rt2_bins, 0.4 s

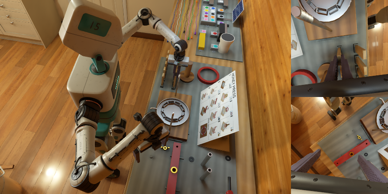R 360 -360 319, 0 0 -100, 79 61 0, 128. L 490 260 144, 0 0 -100, -99 12 0, 11. Base. Camera 365 -685 1178, -5 58 -81, 100 9 0

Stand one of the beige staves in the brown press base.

0 128 128 128 128 128 128 0 154 91 160 128 128 128 255 128 128 128
